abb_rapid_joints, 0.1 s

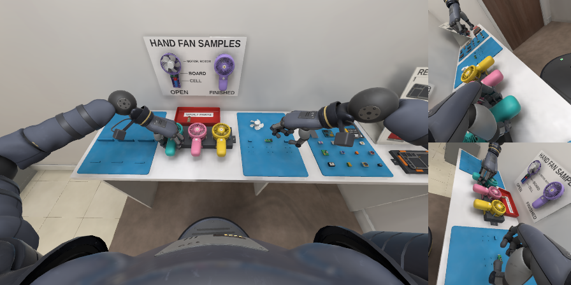R joints 96 85 -96 131 95 -52 -8, 395 -250 126, 0 0 -100, 61 79 0, 15, tips 18 26 106, 17 68 108, 6 43 74, -10 40 66, -21 39 60. L joints 66 55 -74 107 104 -66 -50, 443 157 46, -2 1 -100, 8 100 1, 30, tips 19 -24 124, 24 -70 125, 4 -69 125, -10 -43 56, -22 -42 51. Torso joints 621. Base. Head -2 55. Camera 116 -2 522, 58 -2 -82, -4 -100 0
T_ROB_R: MoveAbsJ [95.6,85.1,-96.3,131.2,94.6,-52.4,-7.7], vmax, fine, tool0;
T_ROB_R: g_MoveTo 14.6;
T_ROB_R: Set_thumb [17.5,26.2,105.8];
T_ROB_R: Set_index [17.2,68.4,107.5];
T_ROB_R: Set_middle [6.4,43.2,74.1];
T_ROB_R: Set_ring [-9.7,40.0,66.1];
T_ROB_R: Set_little [-21.4,39.2,59.6];
T_ROB_L: MoveAbsJ [66.0,54.8,-73.8,106.9,104.0,-65.8,-49.9], vmax, fine, tool0;
T_ROB_L: g_MoveTo 30.3;
T_ROB_L: Set_thumb [18.7,-24.2,124.3];
T_ROB_L: Set_index [23.9,-69.9,125.2];
T_ROB_L: Set_middle [4.3,-69.1,124.6];
T_ROB_L: Set_ring [-10.4,-42.9,55.7];
T_ROB_L: Set_little [-21.9,-41.6,50.6];
Set_torso [620.7];
Set_base [0.0,0.0,0.0];
Set_head [-2.0,55.0];

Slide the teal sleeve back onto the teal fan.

T_ROB_R: MoveAbsJ [95.4,84.5,-96.4,130.3,94.9,-52.3,-8.0], vmax, fine, tool0;
T_ROB_R: g_MoveTo 14.8;
T_ROB_R: Set_thumb [17.5,27.1,105.4];
T_ROB_R: Set_index [17.2,68.3,107.5];
T_ROB_R: Set_middle [6.5,43.2,74.2];
T_ROB_R: Set_ring [-9.8,40.1,65.3];
T_ROB_R: Set_little [-21.2,39.3,59.7];
T_ROB_L: MoveAbsJ [66.1,53.6,-73.7,104.4,103.4,-65.3,-50.5], vmax, fine, tool0;
T_ROB_L: g_MoveTo 15.6;
T_ROB_L: Set_thumb [22.5,-75.0,95.3];
T_ROB_L: Set_index [20.2,-41.7,114.1];
T_ROB_L: Set_middle [4.7,-44.4,112.7];
T_ROB_L: Set_ring [-10.7,-42.4,56.0];
T_ROB_L: Set_little [-21.5,-41.5,50.6];
Set_head [-1.9,54.9];
